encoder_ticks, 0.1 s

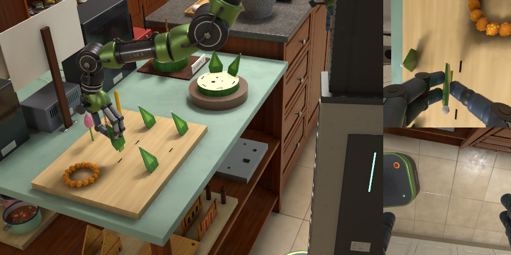R joints -28 45 35 19 -115 30, 563 71 188, 0 0 -100, 100 0 0, 126, tips 0 -75 146, 12 74 147, -12 74 147. L joints 93 23 58 -3 -70 157, 8 697 100, -27 -45 -85, 23 83 -51, 3, tips 0 10 144, 12 -10 146, -12 -10 145. Torso joints 804. Base. Camera -1114 174 896, 81 21 -55, 20 -98 -7
1733,2563,2445,2268,735,2394,126,0,-75,146,12,74,147,-12,74,147,3110,2311,2713,2017,1250,3839,3,0,10,144,12,-10,146,-12,-10,145,804,0,0,2048

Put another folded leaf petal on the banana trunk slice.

1734,2563,2444,2268,735,2394,126,0,-75,146,12,74,147,-12,74,147,3034,2214,2900,2026,1148,3738,0,0,2,140,12,-1,143,-12,-4,142,804,0,0,2048
